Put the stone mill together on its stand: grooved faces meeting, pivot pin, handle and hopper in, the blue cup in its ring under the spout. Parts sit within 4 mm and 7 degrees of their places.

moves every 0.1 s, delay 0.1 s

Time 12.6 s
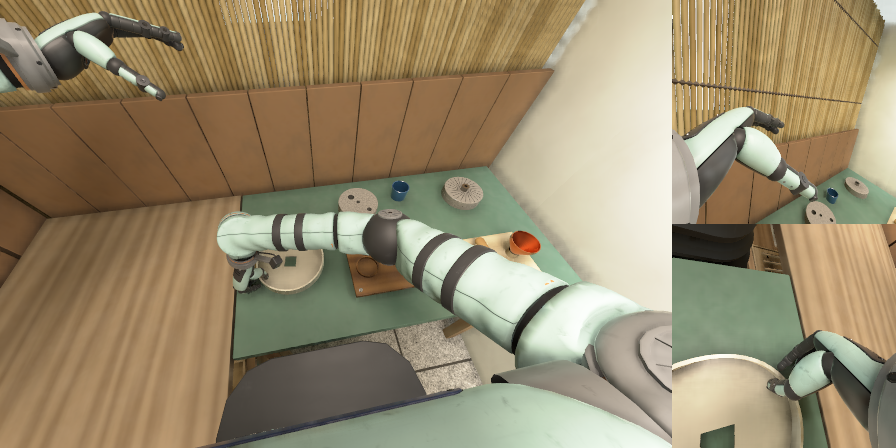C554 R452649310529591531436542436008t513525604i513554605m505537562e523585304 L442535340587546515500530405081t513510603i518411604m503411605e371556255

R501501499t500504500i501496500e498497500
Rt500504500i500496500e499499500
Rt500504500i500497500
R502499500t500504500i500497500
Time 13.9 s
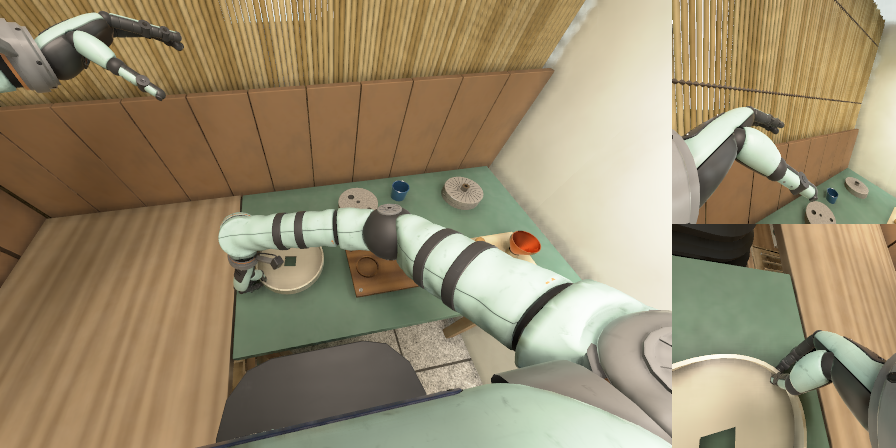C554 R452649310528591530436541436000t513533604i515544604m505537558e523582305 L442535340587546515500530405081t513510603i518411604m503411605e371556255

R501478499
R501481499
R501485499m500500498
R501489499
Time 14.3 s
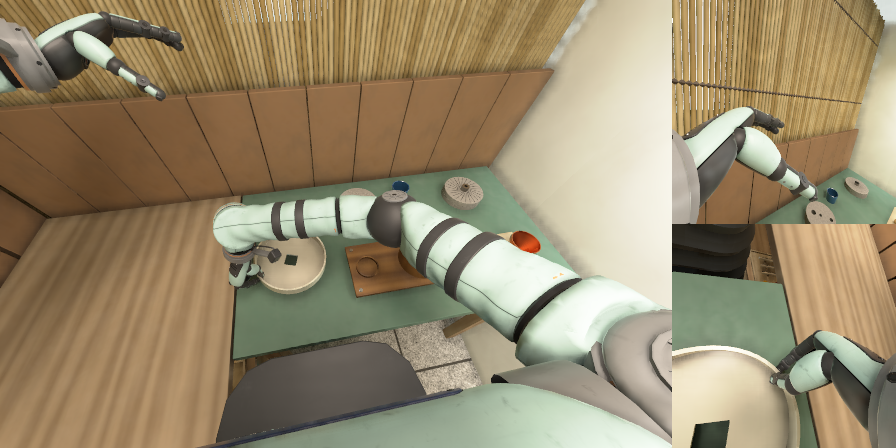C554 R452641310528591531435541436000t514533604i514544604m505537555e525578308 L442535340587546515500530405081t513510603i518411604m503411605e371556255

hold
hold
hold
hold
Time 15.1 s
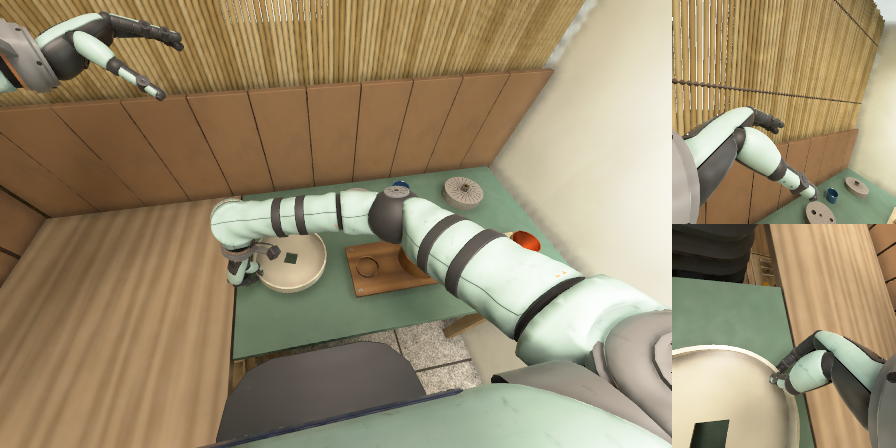C554 R453639310528591531437542435000t514533604i514544604m505537554e525577309 L442535340587546515500530405081t513510603i518411604m503411605e371556255

R521494495501492499500
R527492493501489498500
R533491492501486498500
R538491492501484498500
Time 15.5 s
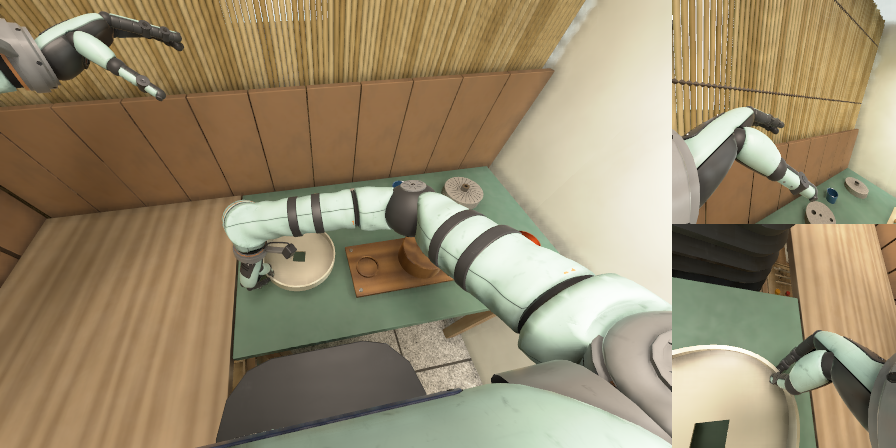C554 R461637308524591535445542428000t514533604i514544604m505537554e534577313 L442535340587546515500530405081t513510603i518411604m503411605e371556255

R542490492501482498500
R545490493501482498500
R545490493502482498500
R545490494502481498500
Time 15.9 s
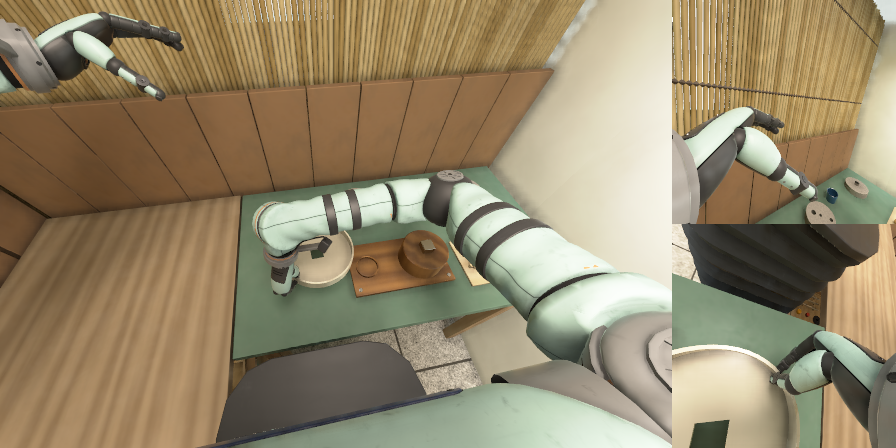C554 R479634305514590541466543416000t514533604i514544604m505537554e549575317 L442535340587546515500530405081t513510603i518411604m503411605e371557255

R546490495501482498500
R546490497501482498500
R546490498501481498500
R547490499502481499500
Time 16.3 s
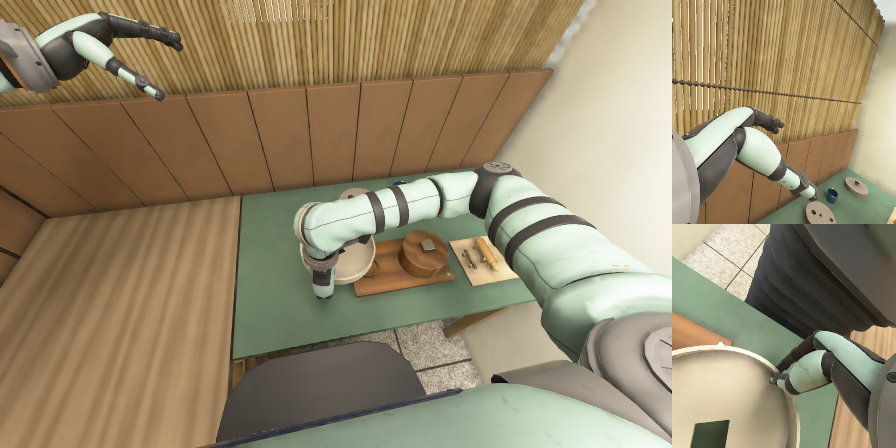C554 R496630304503590544488544411000t514533604i514544604m505537554e567571318 L442535340587546515500530405081t513510603i518411604m503411605e371557255

R547490499502482499500e545492489
R547490500501482499500e544492485
R547490502502482499500e544487483
R546490503502482499500e543484481
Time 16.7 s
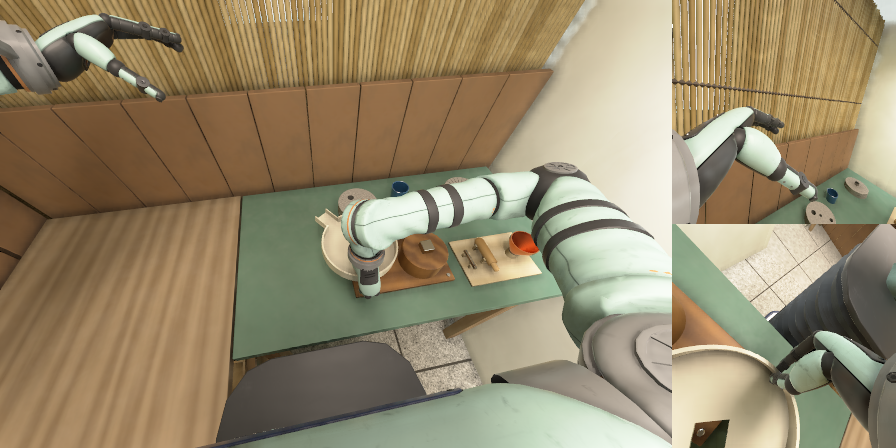C554 R516627303491590543514544411000t514533604i514544604m505537554e587568313 L442535340587546515500530405081t513510603i518411604m503411605e371557255

R546490504502482499500e544484476
R546492506502482499500e542483472
R546493506502481499500e539480469
R545493507502481500500e536479466
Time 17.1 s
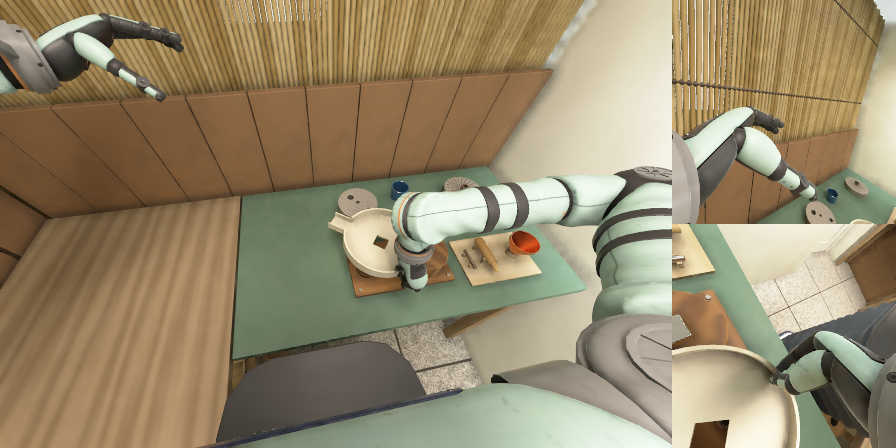C554 R538623306478589539540545420000t514533604i514544604m505537554e606561302 L442535340587546515500530405081t513510603i518411604m503411605e370557255

R544493508502482500500e532478465
R543494509502482500500e527477465
R542495510502482500500
R540497510502483501500
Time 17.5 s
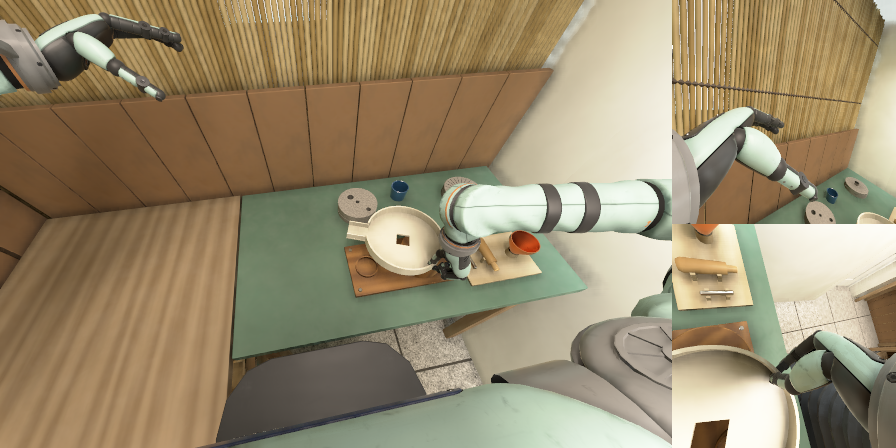C554 R557622310467589532561546436000t514533604i514544604m505537554e620551287 L442535341587547515500530405081t513510603i518411604m503411605e370557255

R536499509502485501500
R529500507502487500500
R523500506501489500500
R517501505501492501500
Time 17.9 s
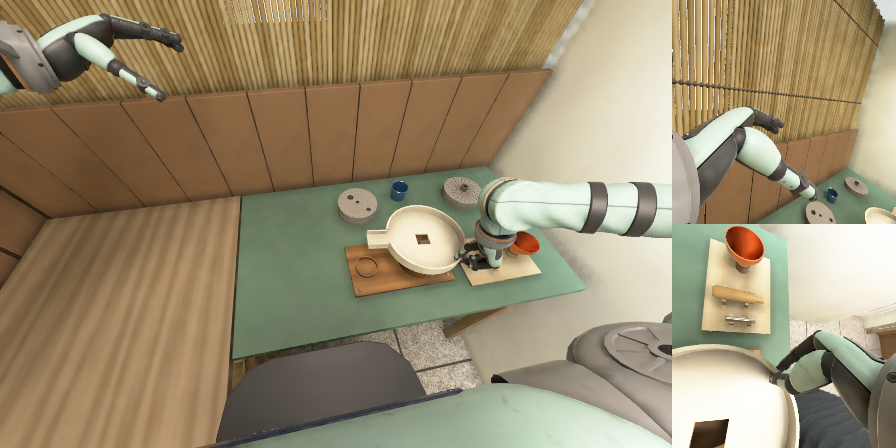C554 R573622314461589524575546452000t514533604i514544604m505537554e625543276 L442535341587547515500530405081t513510603i518411604m503411605e370557256

R512501503502495501500
R506501501501497501500
R502501499
R500500499
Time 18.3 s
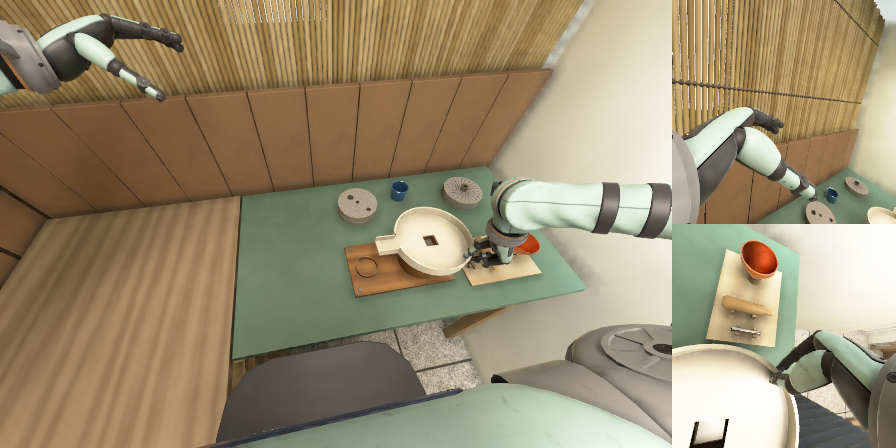C554 R579624316458589520579546459000t514533604i514544604m505537554e626541273 L442535341587547515500530405081t513510603i518411604m503411605e370557255

hold
R499497499501500502500
hold
R500497498501500502500
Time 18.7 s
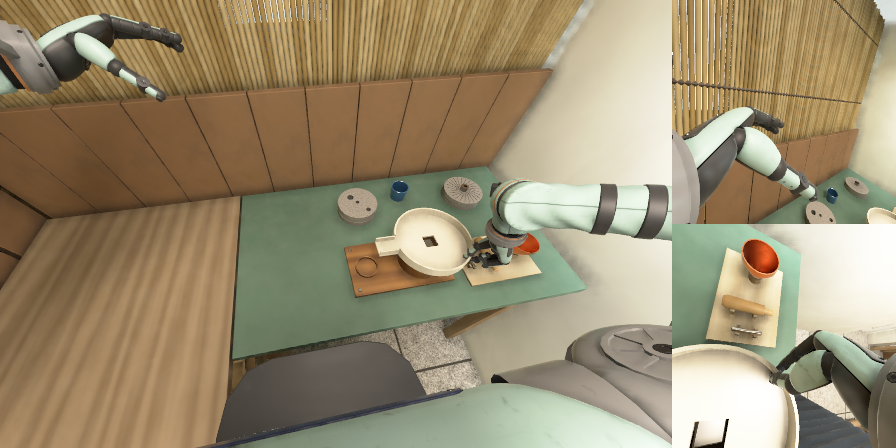C554 R579625316458589520579546459000t514533604i514544604m505537554e626541273 L442535341587547515500530405081t513510603i518411604m503411605e370557255

hold
hold
hold
hold
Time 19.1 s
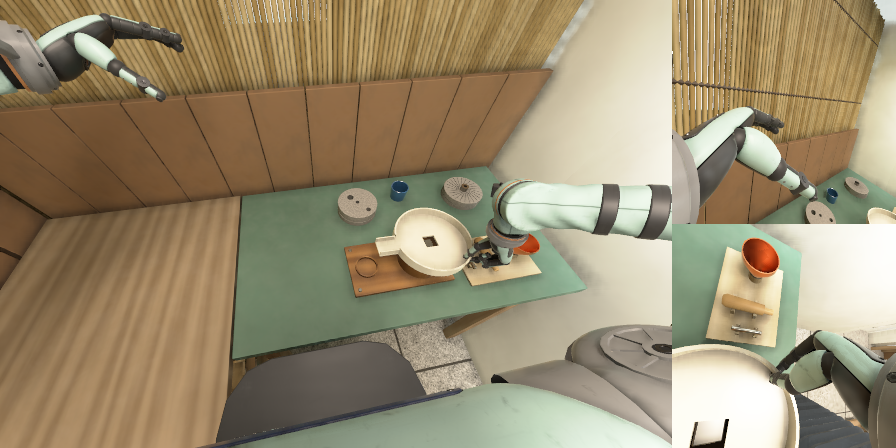C554 R579625316457588520578547460000t514533604i514544604m505537554e627541273 L442535341587547515500530405081t513510603i518411604m503411605e370557255

R499497499501500502500
R498497499
hold
hold
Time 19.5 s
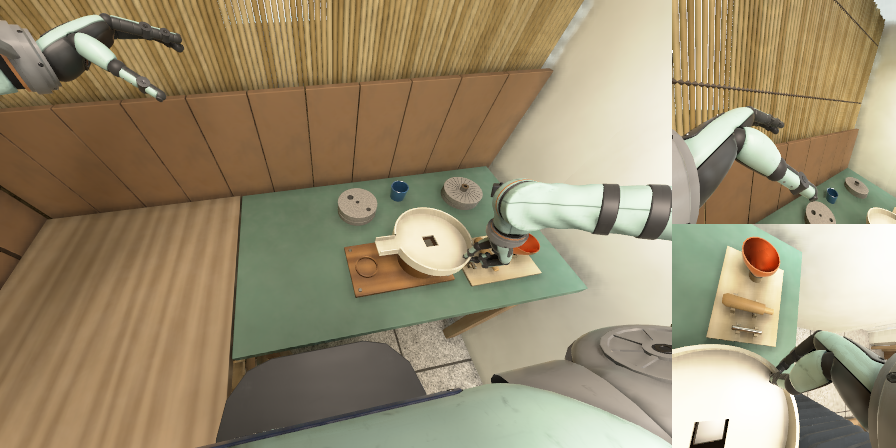C554 R578624316457588520578548459000t514533604i514544604m505537554e627541273 L442535341587547515500530405081t513510603i518411604m503411605e370557255

hold
R499498499
R499500499
R499502499
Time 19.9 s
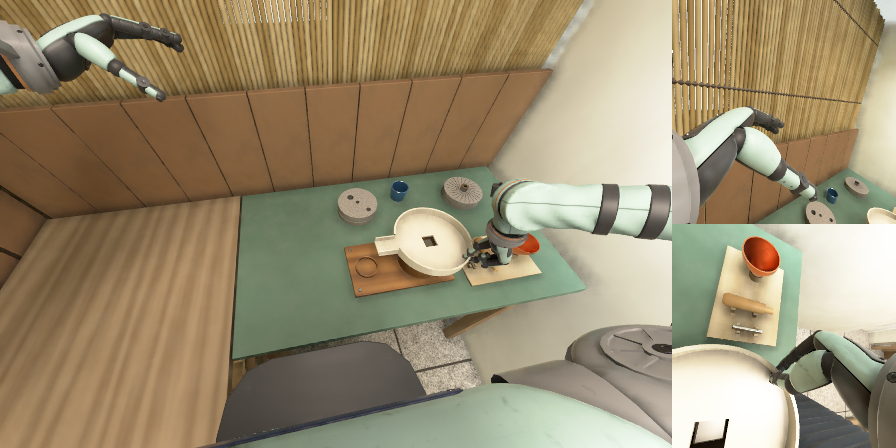C554 R578625316457588520578547460000t514533604i514544604m505537554e627541273 L442535341587547515500530405081t513510603i518411604m503411605e370557255

R499504499
R499505499
R499505499
R499505499
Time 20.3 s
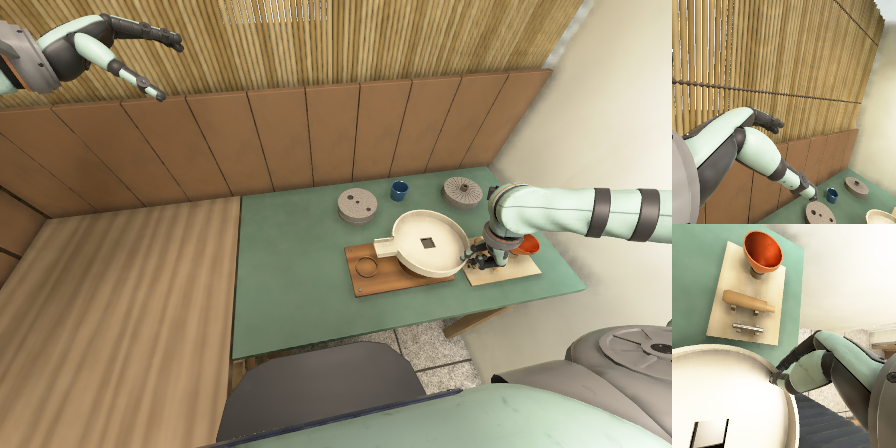C554 R578627316457588520578547459000t514533604i514544604m505537554e626543274 L442535341587547515500530405081t513510603i518411604m503411605e370557255

R500506499
R500506499
R499505499
R499503499
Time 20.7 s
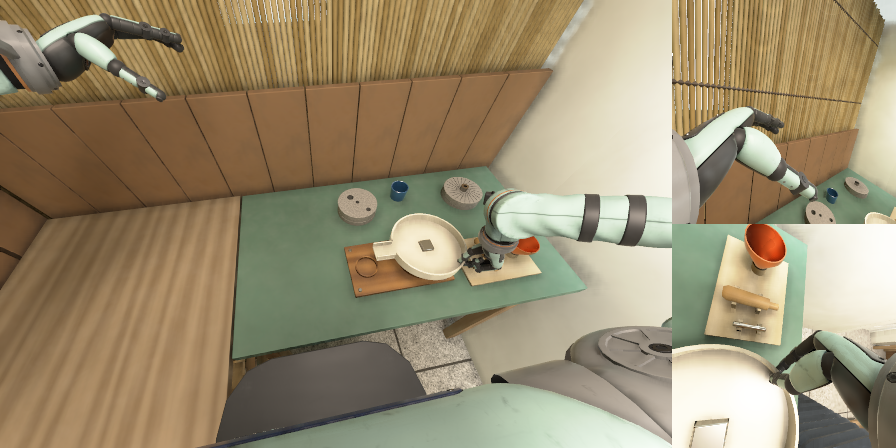C554 R578631316457588520578548459000t514533604i514544604m505537554e626546275 L442535341587547515500530405081t513510603i518411604m503411605e370557256

R499502499
hold
hold
hold
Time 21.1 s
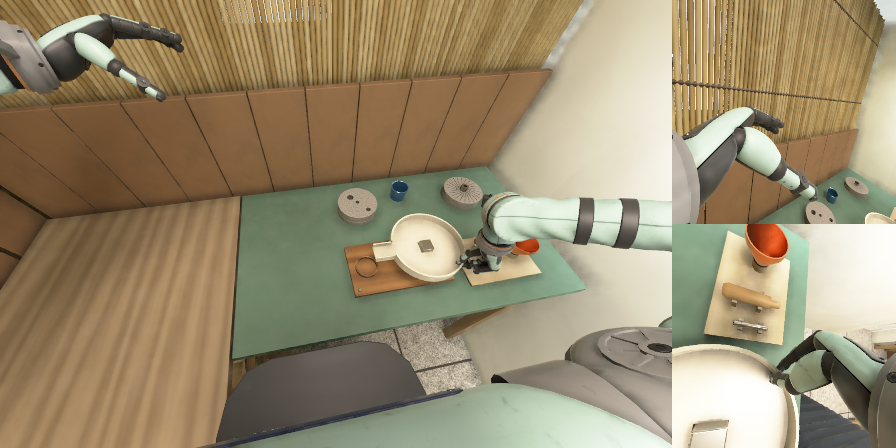C554 R578633316457588520578548460000t514533604i515544604m505537554e626547275 L442535341587547515500530405081t513510603i518411604m503411605e370557256

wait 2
R499499499500500500500t501514495i502488495
Rt500501500i500499500
Rt500499500i500501500
Rt499499500i499502500
Rt499499499i499503500
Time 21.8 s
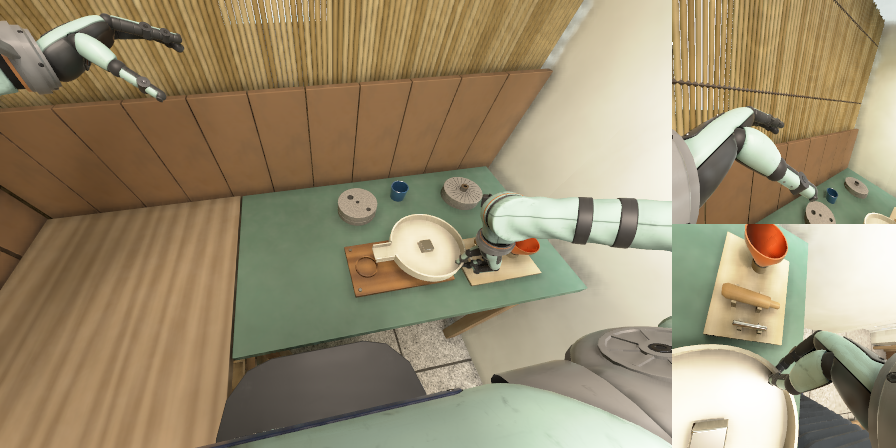C554 R578633316457588520578547459000t514531605i515545604m505537554e626547276 L442535341587547515500530405081t513510603i518411604m503411605e370557256

Rt499498500i499502500
Rt499492499i499509500m500500502
Rt500492500i499511500m500498504
Rt500494500m500499506
